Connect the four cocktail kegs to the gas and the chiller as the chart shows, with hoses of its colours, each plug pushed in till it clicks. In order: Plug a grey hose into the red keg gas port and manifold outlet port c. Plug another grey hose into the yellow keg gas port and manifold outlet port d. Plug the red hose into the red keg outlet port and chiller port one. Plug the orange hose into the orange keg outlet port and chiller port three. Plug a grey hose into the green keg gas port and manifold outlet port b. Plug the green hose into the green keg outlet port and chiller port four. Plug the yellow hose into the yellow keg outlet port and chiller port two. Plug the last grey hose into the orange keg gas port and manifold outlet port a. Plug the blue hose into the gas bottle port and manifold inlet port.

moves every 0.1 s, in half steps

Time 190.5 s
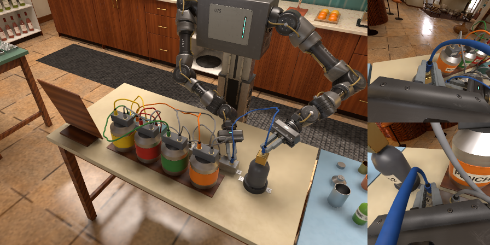C539 R554716449504552415400501496014e502670551 L576679429419535452449501586014e681651501

R497542500 L500544497
R497540497 L498542496
hold
R497510497 L497512497
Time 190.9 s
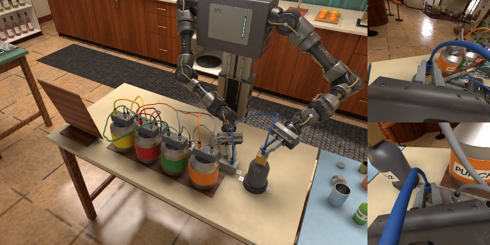C539 R554719449504551414400501496014e504670552 L576682429419534452449501586014e680653502

R497500497 L497502497
R497496497 L497498497
hold
L498498499
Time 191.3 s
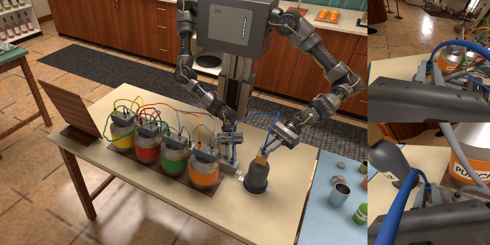C539 R554719449504554416400501496014e503671552 L576682429420536453449500586014e681652501

hold
hold
hold
hold
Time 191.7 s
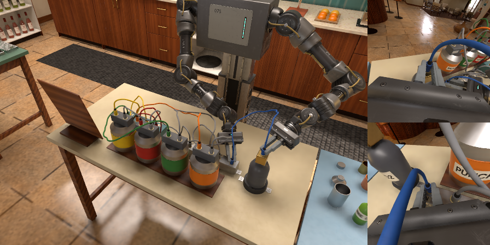C539 R554719449504554416400501496014e503671552 L576682429420536453449500586014e681652501

hold
hold
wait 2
R496496499499500502515 L498498499500500500514
hold
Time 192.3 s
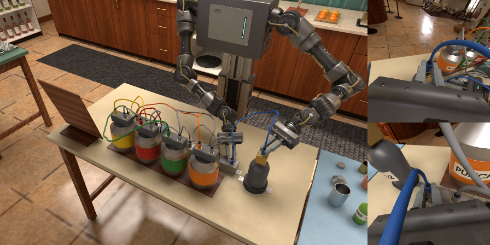C539 R554719449504554416400501496014e503671552 L576682429420536453449500586014e681652501

hold
hold
hold
R502498507 L503498503
